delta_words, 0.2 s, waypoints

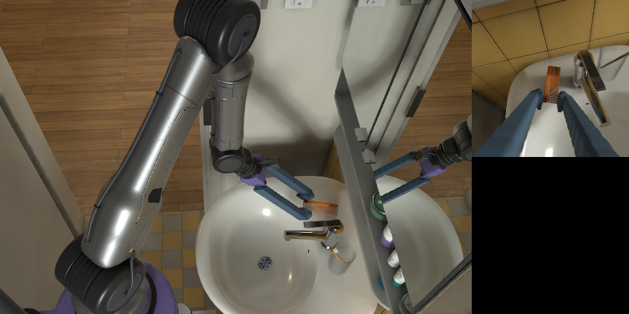R 252 1308 753, 60 79 9, -16 23 -96, 36. Camera 1383, 2 81 58, 100 -3 0

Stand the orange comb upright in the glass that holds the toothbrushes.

R right 25 up 21 away 5 tipaway 9 cw 12 tipright 5 close 8
